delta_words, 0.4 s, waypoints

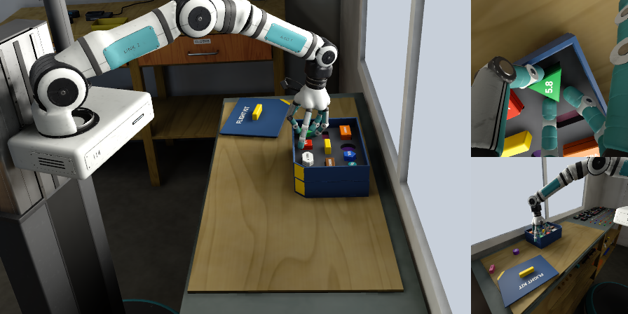R 150 812 1480, -19 98 3, 98 18 5, 32, tips 0 -24 146, 98 -32 141, 15 20 147, -14 19 146, -92 -30 144. Base. Camera 1708, -4 52 86, 100 8 0

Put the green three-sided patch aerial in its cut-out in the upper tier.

R left 1 up 35 open 8t500492501i509497493m501502500r499502500l481493487 B500500500
